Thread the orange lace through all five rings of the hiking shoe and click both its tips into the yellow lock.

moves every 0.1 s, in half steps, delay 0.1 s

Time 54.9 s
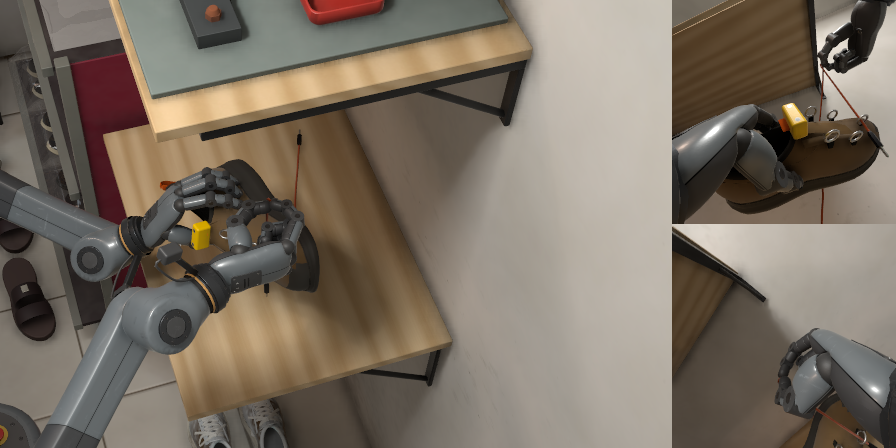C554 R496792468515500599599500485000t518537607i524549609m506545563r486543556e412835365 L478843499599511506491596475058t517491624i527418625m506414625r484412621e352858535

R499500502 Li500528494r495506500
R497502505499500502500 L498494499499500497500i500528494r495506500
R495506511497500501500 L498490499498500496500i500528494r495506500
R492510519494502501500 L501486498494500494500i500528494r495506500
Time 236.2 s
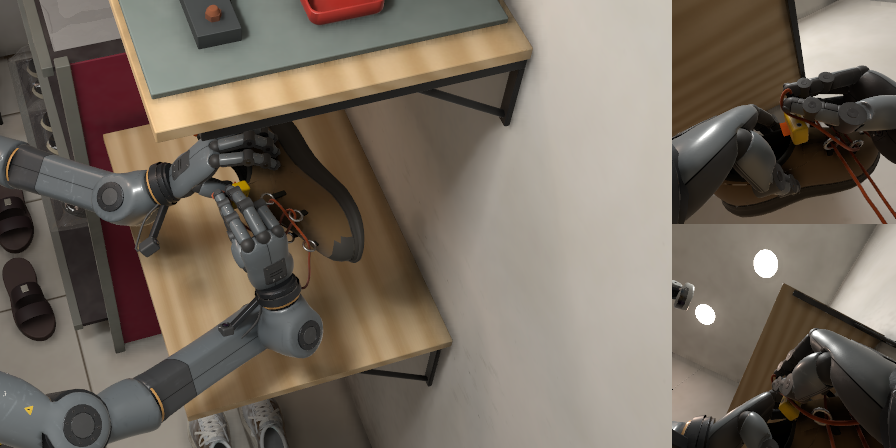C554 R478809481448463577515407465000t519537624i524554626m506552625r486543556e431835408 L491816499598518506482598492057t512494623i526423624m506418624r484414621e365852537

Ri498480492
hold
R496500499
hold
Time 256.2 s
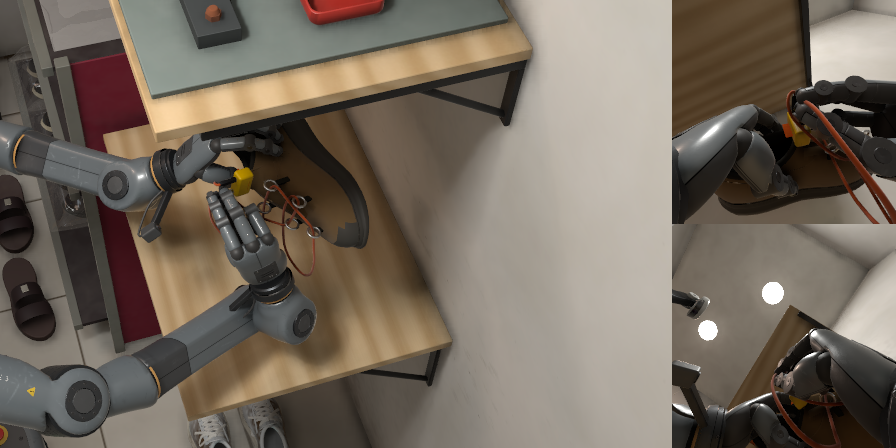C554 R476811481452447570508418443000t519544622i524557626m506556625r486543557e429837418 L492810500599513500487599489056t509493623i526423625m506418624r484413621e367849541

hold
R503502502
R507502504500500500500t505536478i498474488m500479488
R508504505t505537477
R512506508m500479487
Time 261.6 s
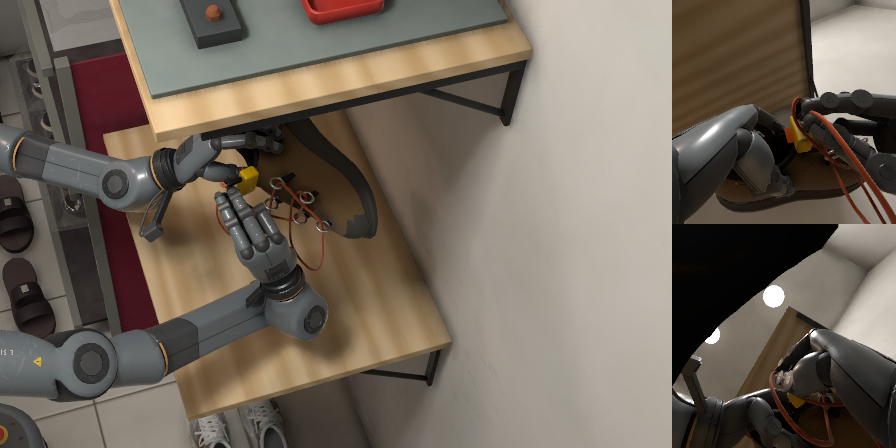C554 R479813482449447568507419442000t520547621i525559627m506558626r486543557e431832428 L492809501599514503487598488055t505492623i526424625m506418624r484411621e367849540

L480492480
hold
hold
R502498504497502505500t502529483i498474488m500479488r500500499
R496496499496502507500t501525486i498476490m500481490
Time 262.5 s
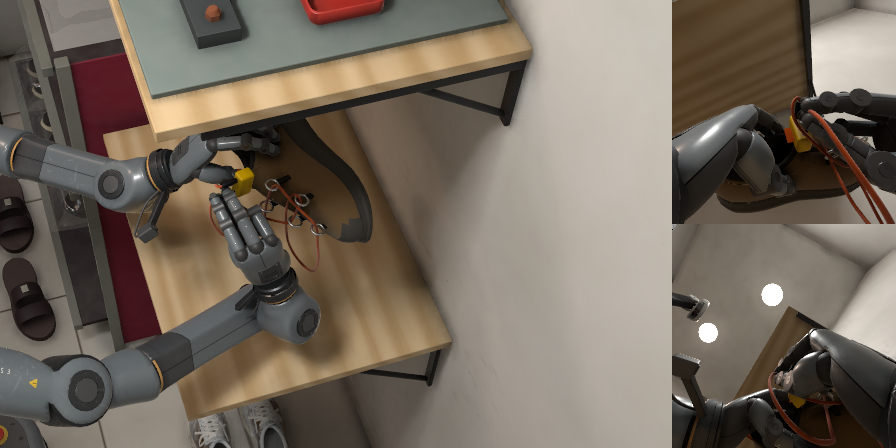C554 R476812481451447569509418443000t520546622i525559626m506558626r486543556e429837418 L491809499599514500486598488055t507492623i526424625m506418624r484412621e366850540

R491496499i498481493
Rt500518492
R497498498499500502500i499483493m500486493
R498500499t500518492
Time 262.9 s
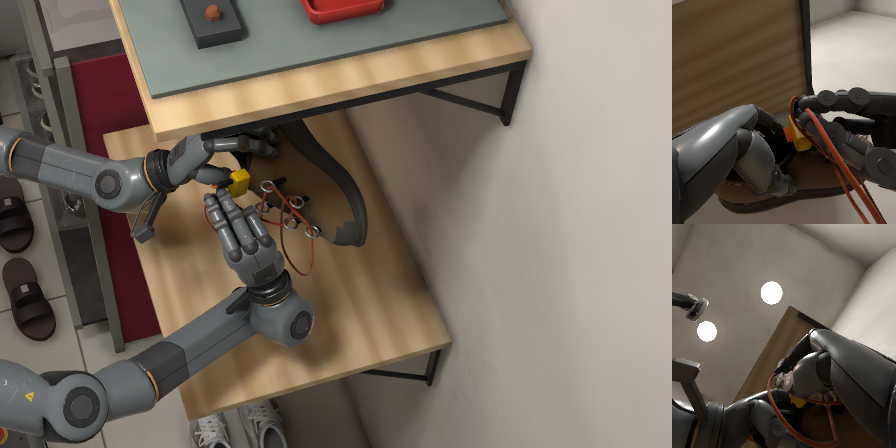C554 R475811480451447569510418444000t519545622i524558626m506558626r486543556e429838416 L490808498599514499486598488055t508492623i526424625m506418624r484412621e366850540

hold
Lt511448485r501507500
hold
hold
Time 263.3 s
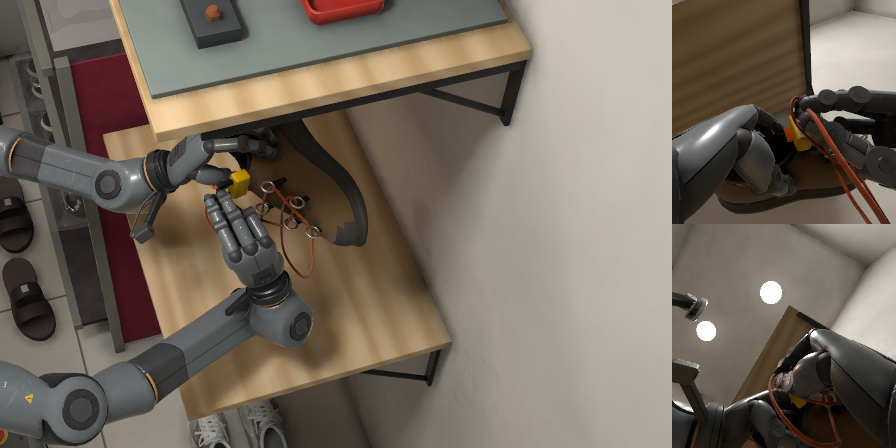C554 R475811480452447570510418444000t519544623i524557626m506557626r486543556e429838416 L490809498599514499486598488055t508492623i526424625m506418624r484412621e366850540

hold
hold
hold
hold
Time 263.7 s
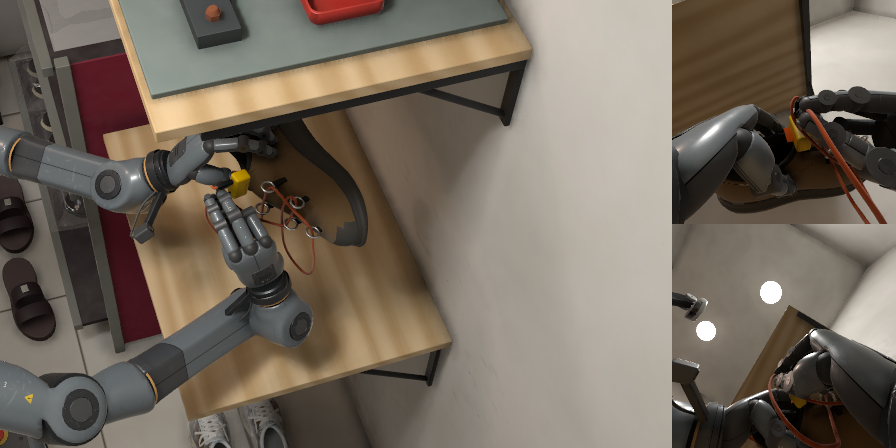C554 R475811480452447570510418444000t519544623i524557626m506557626r486543556e429838416 L490808498599514499486598488055t507492623i526424625m506418624r484412621e366850540

Rt501518492m500487493 Lt510448485
Ri499484494
hold
hold
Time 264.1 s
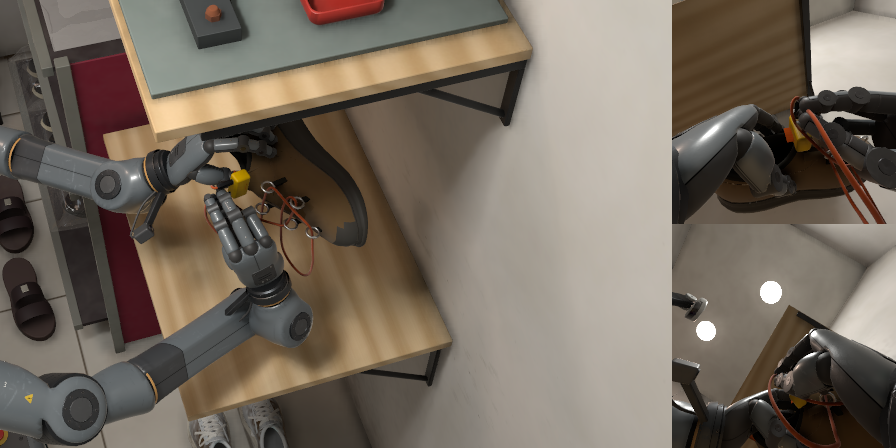C554 R475811480452447570510417444000t519544623i524557626m506557626r486543556e429838416 L490808498599514499486598488055t506492623i526424625m506418624r484412621e366850540

R496496499499500502500
R492494497498500503500t500515494i499485495m500489495
R493496496t500513495i499487495
R493496496499500502500t500512495m500490495
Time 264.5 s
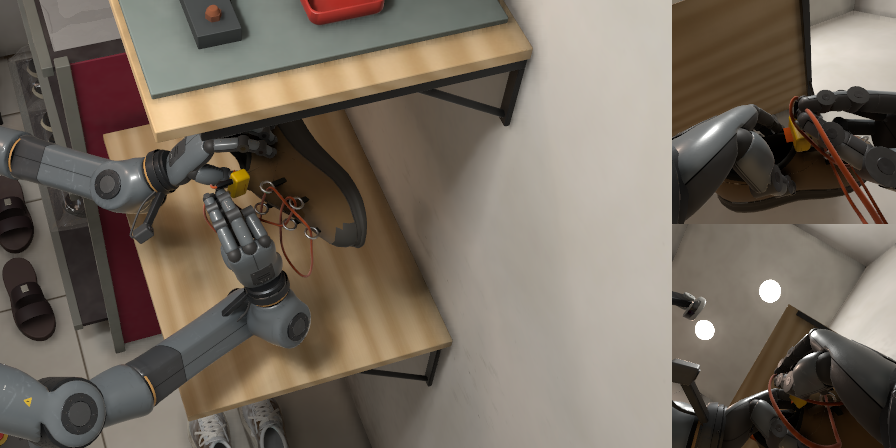C554 R475811480453447570511417445000t519543623i524557626m506557626r486543556e428839413 L490808498599514499486598488055t506492623i526424625m506418624r484411621e366850539

Rt500515494i499487495m500489495
Rt501518493i499486495m500489494
Rt501520492i499486495m500488494
Rt501520491
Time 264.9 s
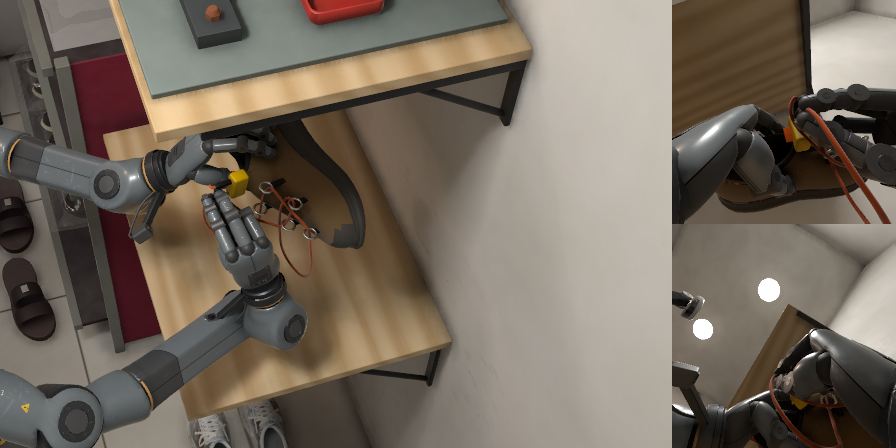C554 R474810479453447571512417446000t518542623i524555626m506556626r486543556e427840412 L490808498599514499486598488055t506492623i526424625m506418624r484411621e366850539

Ri499486494
hold
hold
hold
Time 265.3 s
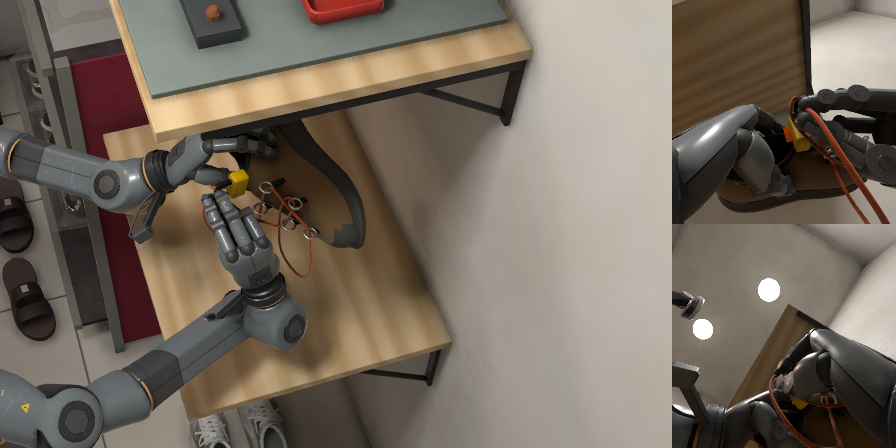C554 R474810479453447571512417446000t518542623i524555625m506556626r486543556e427840412 L490808498599514499486598488055t506492623i526424625m506418624r484411621e366850539

hold
hold
hold
hold
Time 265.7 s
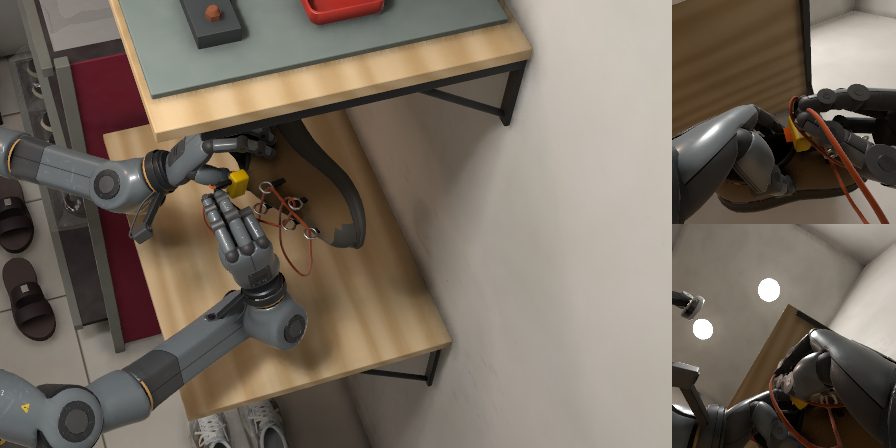C554 R474810479453447571512417446000t518542623i524555625m506556626r486543556e427840412 L490808498599514499486598488055t506492623i526424625m506418624r484411621e366850539

hold
hold
hold
hold
Rt501515494i499490496m500491495r500499502
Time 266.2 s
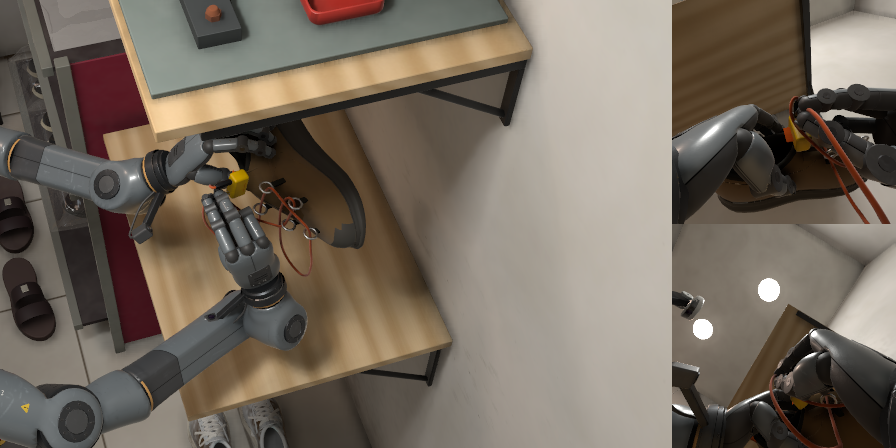C554 R474810479453447571512417446000t518542623i524555625m506556626r486543556e427840412 L490808498599514499486598488055t506492623i526424625m506418624r484411621e366850539

Rt500501498i500500498m500500497r500498506
Rt499490500i501508499m500506499r500499507
Rt499488501i501510500m500508500r500498509
Rt499488501i501508500m500508501r500499505
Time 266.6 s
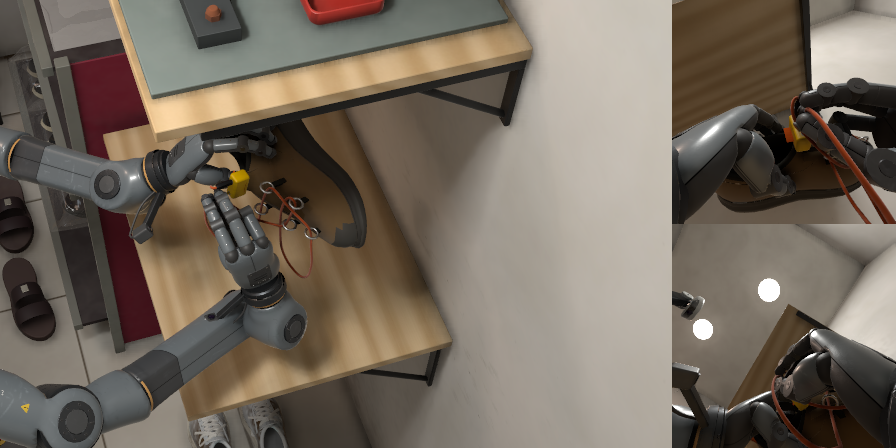C554 R474810479453447571512417446010t517535623i525561625m506561624r487541563e427840412 L490809498599514499486598488055t506492623i526424625m506418624r484411621e366850539

Rt500493500i500504500m500504500r500499504
Rt500498500i500500499m500502500r500500501
Ri500499500
Rt500501500
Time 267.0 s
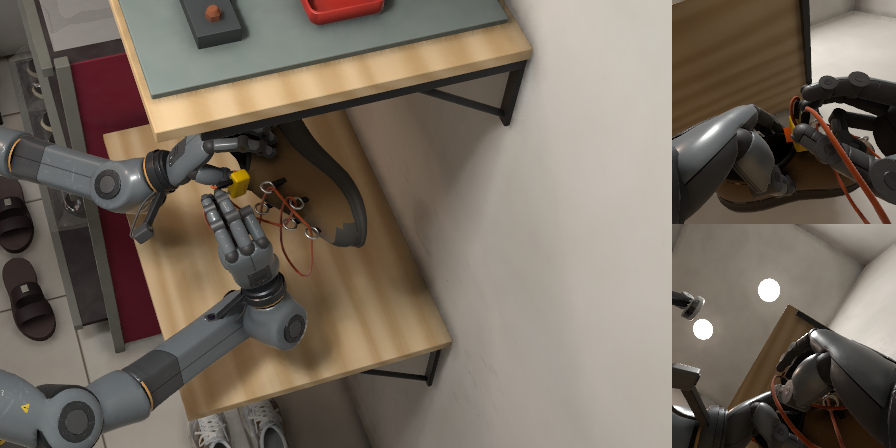C554 R474810479453447571512417446019t517529624i525565624m506564624r487540567e427840412 L490808498599514499486598488055t506492623i526424625m506418624r484411621e366850539

R500498500
hold
R500500500m500501501
R500500500
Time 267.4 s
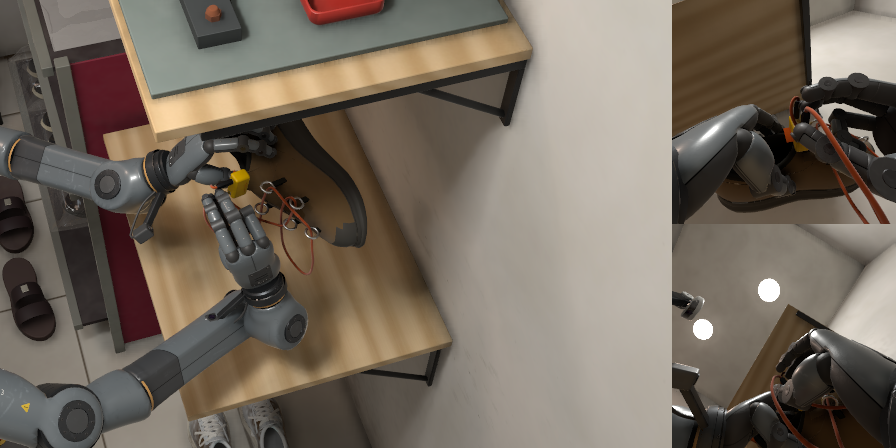C554 R474810479453447571512417446019t517529623i525564625m506564624r487540567e428840413 L490808498599514499486598488055t506492623i526424625m506418624r484411621e366850539

R501500498
R501502496
R501504491499500502500
R504510483498498506500m500499500
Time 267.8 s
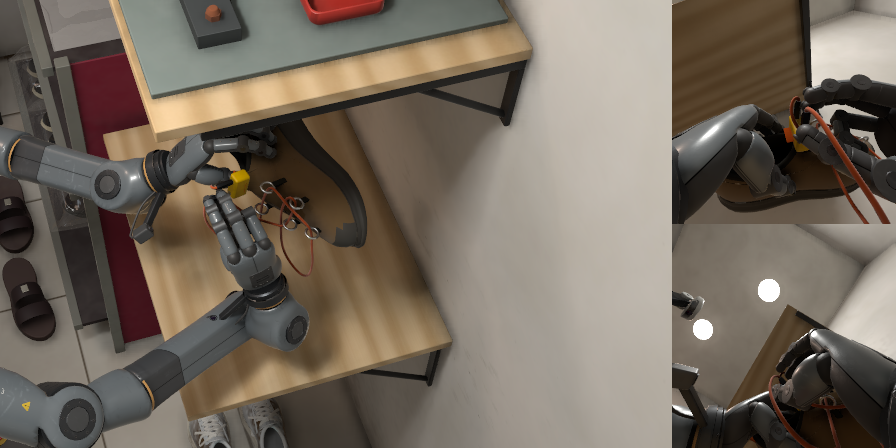C554 R475811479453447571512417446019t517529623i525564625m506565625r487540567e428840412 L490809498599514499486598488055t506492623i526424625m506418624r484411621e366850539

R505512474496494509500
R507516471493494510500
R509518468493494510500
R508514474496494509500
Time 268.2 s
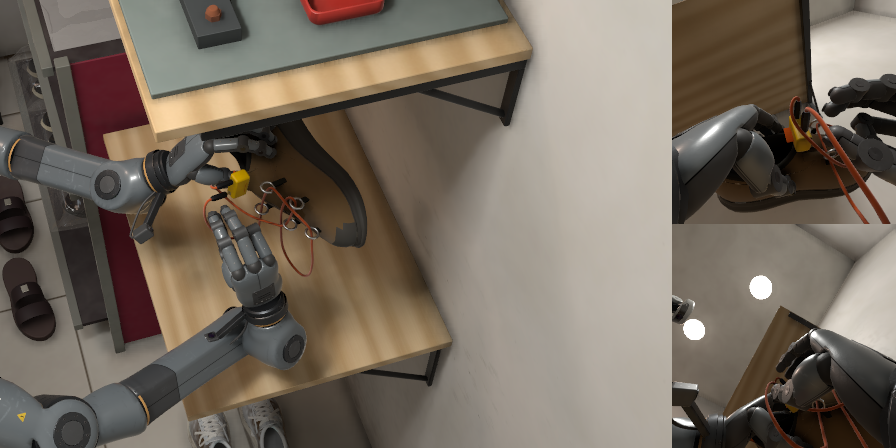C554 R477815473454447571520416450018t517529623i525564625m506564625r487540567e426841408 L490808498599514499486598488055t506492623i526424625m506418624r484411621e366850539

R504508483497496508500
R500502493
R498500496
hold
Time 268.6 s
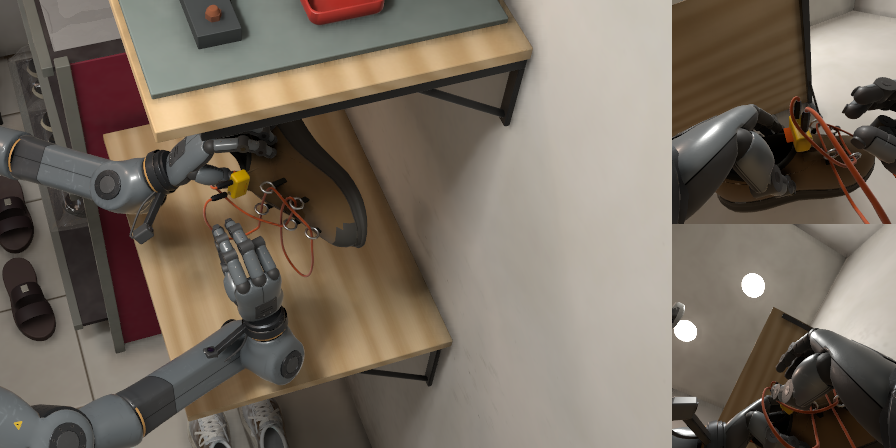C554 R478816470455446571524416451018t517529623i525564625m506564625r487540567e425842406 L490808498599514499486598488055t506492623i526424625m506418624r484411621e366850540

hold
R497498493497502501500t500499500i500501500m500502500
R497498486492506502500t500493500i501507500m500507500
R495498475483510503500t500489500i501511500m500511500
R491498463478514505500i501509500
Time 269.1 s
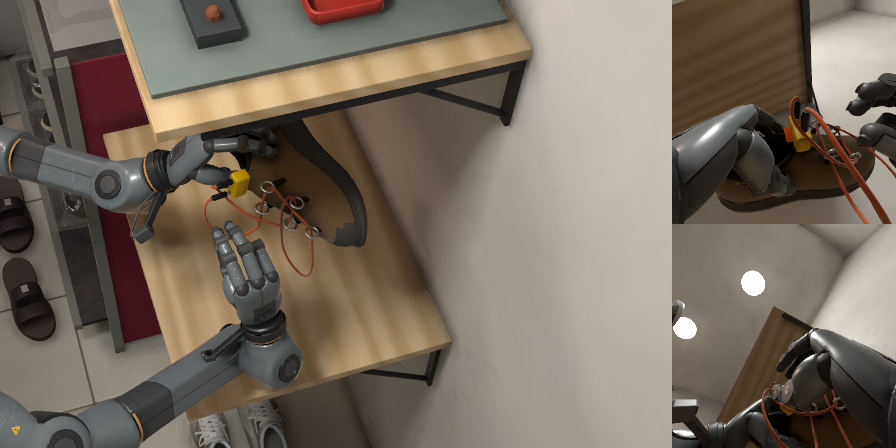C554 R478816469457449574524414454025t517526624i525568625m506568625r487540567e423843398 L490809498599514499486598488055t506492623i526424625m506418624r484411621e366850540

R488498456472516506500
R488498456471518505500
R489500459471520505500 L494502501499500502500
R490502467471520507500 L489508505496502507500
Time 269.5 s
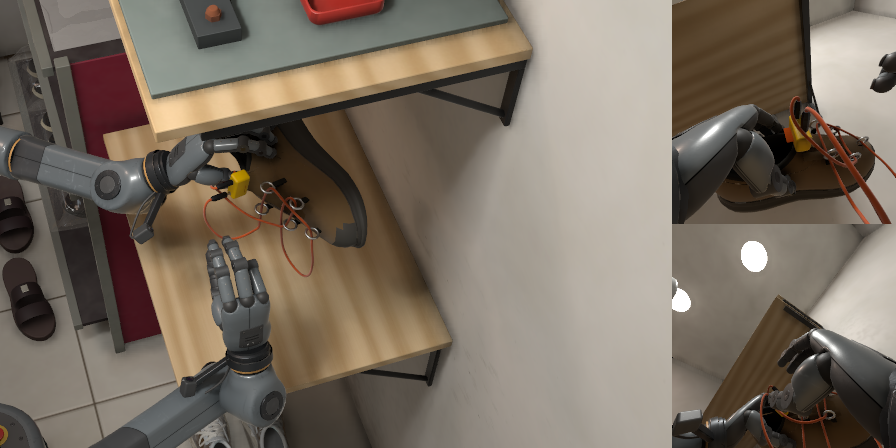C554 R476816460470464588522407470040t517519623i526575625m506575625r487540567e415842378 L490809498599514499486598488055t506492623i526424625m506418624r484411621e366851539

R490510482471518507500 L481520507493504514500
R490516493471518505500 L475530510490506519500
R492520502471518505500 L471538512486506524500
R496522507470518506500 L470542516486506529500
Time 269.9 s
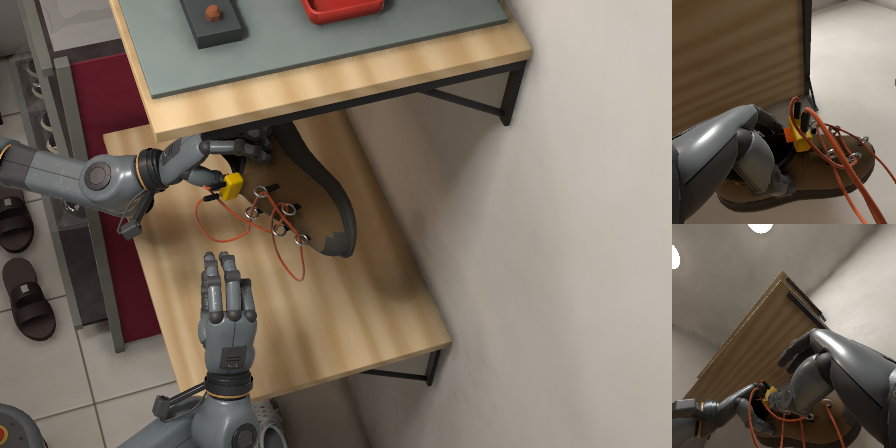C554 R475819457484484598524404488040t517518623i526575625m506575625r487540567e407839365 L486815500596527494473595483055t506492623i526424625m506418624r484411621e358856536

R495522508470518506500 L470544513486508529500
R493522510471520505500 L470544513485508531500
R494522513471520505500 L468546515486508532500
R495522511470518506500 L468548515486508532500e478478559
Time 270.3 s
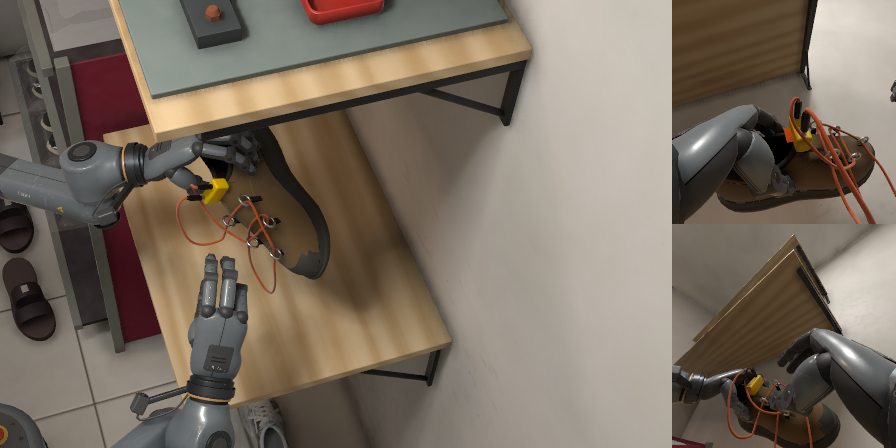C554 R475825460499506600528404506040t517518623i526575625m506575625r487540567e401836358 L479826502587548485450583475055t506492623i526424625m506418624r484411621e350856541

R493522510470518506500 L470546516485508531500
R495522511471520505500 L471546515485508531500
R494522513471518505500 L472544513486508529500
R494520513470518506500 L477540513486506529500
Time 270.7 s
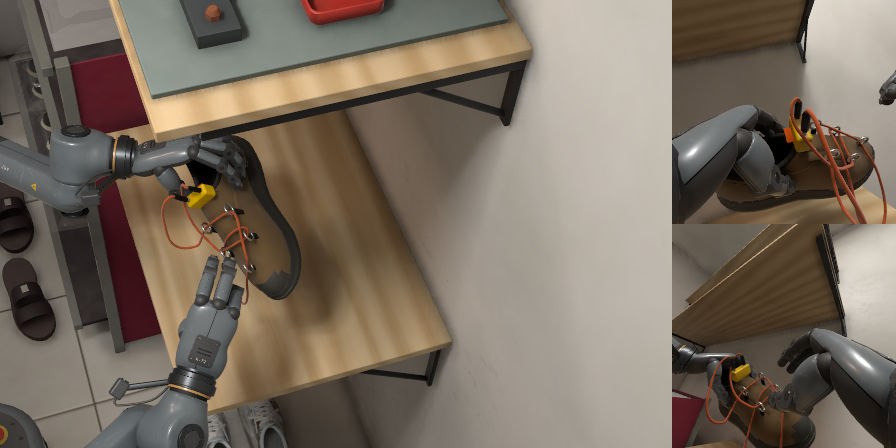C554 R474831462512529595534409523040t517518623i526575625m506575625r487540567e396834353 L472838505572564473430566471055t506492623i526424625m506418624r484411621e346851552

R495520516470518506500 L485536512489506528500
R495518516470520506500 L492530509488506526500
R496516517471520505500 L498524506490506522500
R495514518471518505500 L502520504491506521500
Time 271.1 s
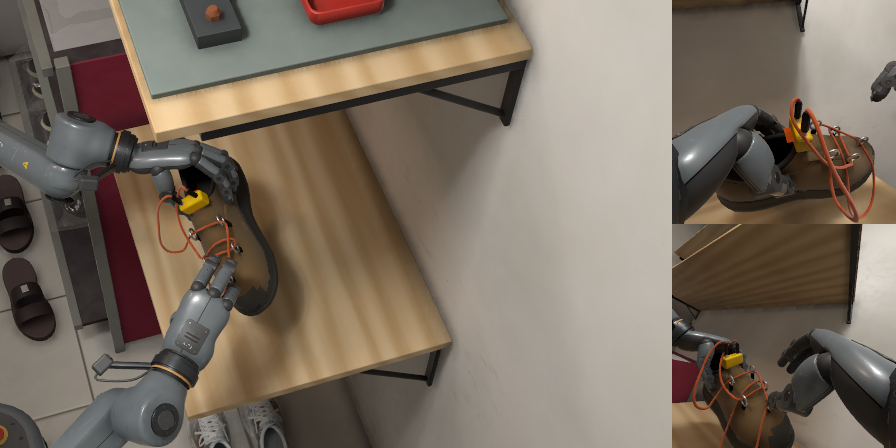C554 R474836465523550583543418537040t517518623i526575625m506575625r487540567e393834352 L469846507555575464417547469055t506492623i526424625m506418624r484411621e346845559

R495514518470518506500 L505520503490506519500
R495514518470518506500 L506520506488504521500
R495514518468518505500 L506520506488504521500
R496514517468520505500 L506522506491506521500e522468522
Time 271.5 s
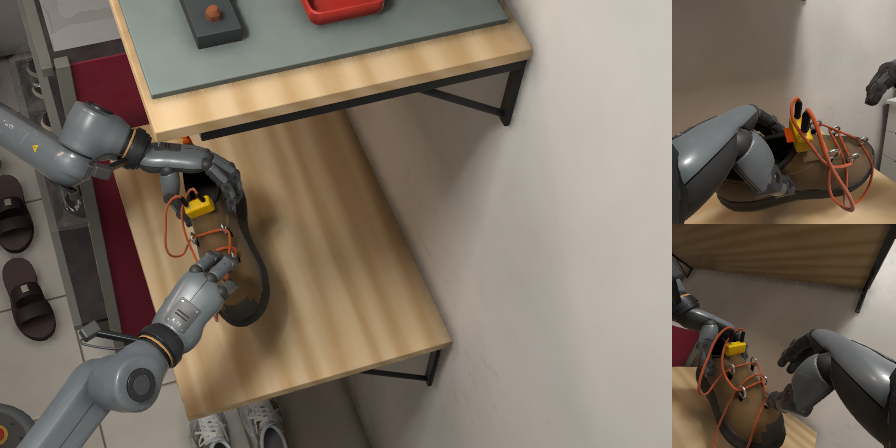C554 R474840469531568566552430548040t517518623i526575625m506575625r487540567e396835354 L470852507541580456409530470054t506492623i526424625m506418624r484411621e350840563

R496516517470520506500 L505522503491506521500
R497516519470518506500 L505520503490504519500
R498514518471518505500 L507522504490504519500
R496512517472516503500 L507524504491506518500
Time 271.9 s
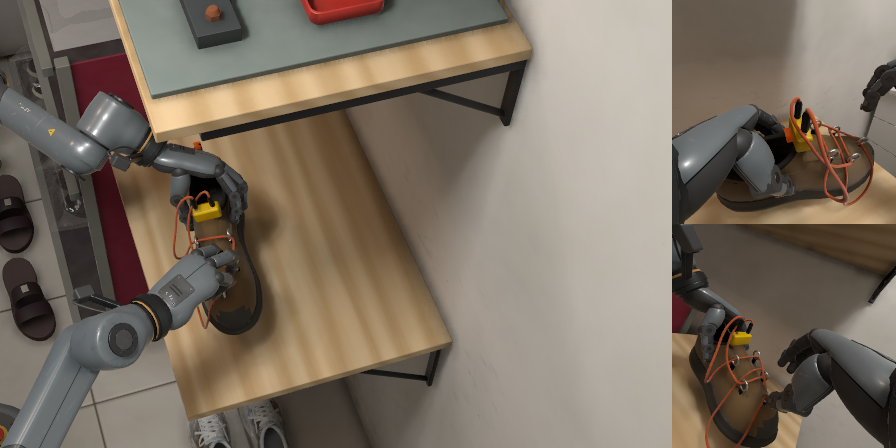C554 R474843472536582544563444554040t517518623i526575625m506575625r487540567e404836360 L471858508526582448405513473054t506491623i526424625m506418624r484411621e355835566

R497510512478512505500 L508526505493504514500
R497506508486508503500 L512528508496502509500
R498504503492504502500 L513530506
L512526503499500502500
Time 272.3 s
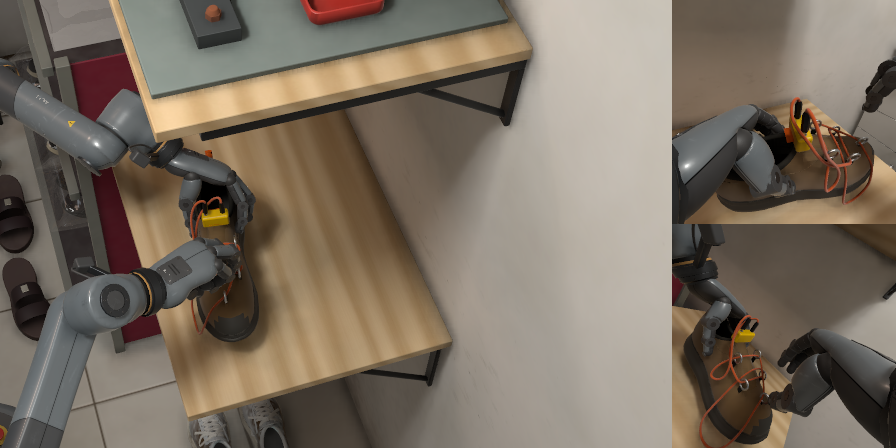C554 R473846474537588529569453555040t517518623i526575625m506575625r487540567e409836364 L473864509517582445403503475054t506491623i526424625m506418624r484411621e358833566

L508520503
L505512503
hold
hold
